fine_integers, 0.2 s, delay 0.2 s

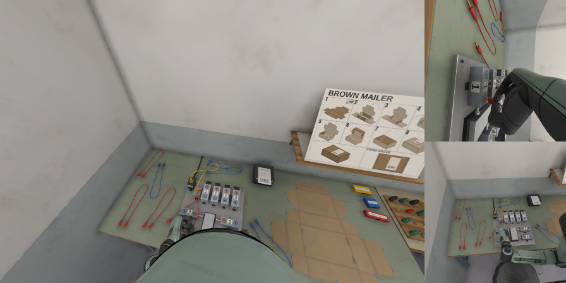R 316 126 75, 38 -65 -66, 87 50 1, 0, tips 22 42 128, 25 67 131, 8 53 76, -13 51 68. Base. Head 7 46. Camera 110 9 893, 69 8 -72, 11 -99 0
31552,12617,7478,11762,20286,-5253,0,2154,4187,12795,2453,6700,13082,818,5306,7606,-1327,5098,6811,0,0,0,1152,8014

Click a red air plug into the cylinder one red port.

30961,13420,7319,11759,20290,-5252,0,2289,4865,12496,2557,5913,12655,817,5296,7632,-1323,5026,6852,0,0,0,1152,8020
